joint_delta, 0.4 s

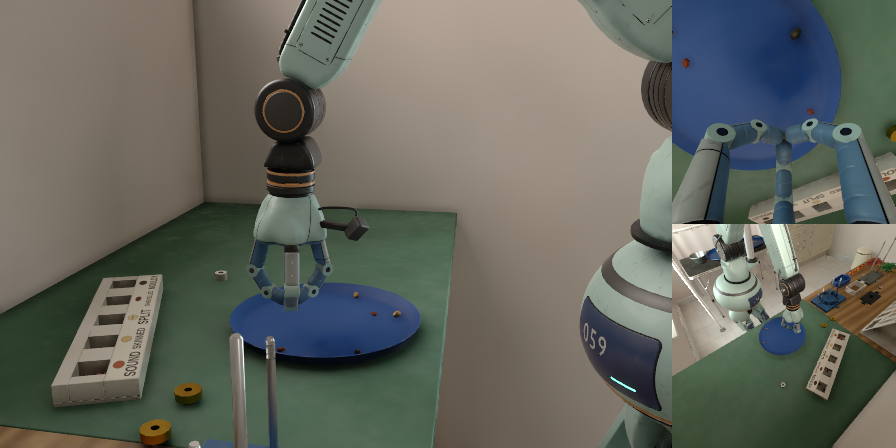R joints 18 33 111 4 27 -46, 428 -151 50, 3 -2 -100, 91 42 2, 4, tips 0 -10 132, 9 5 133, -8 5 132. Torso joints 281. Base. Camera 523 631 363, -19 -95 -25, -98 20 0

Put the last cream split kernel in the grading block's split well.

R495590293493602362498t500500500i498499498m501500500 B500500500
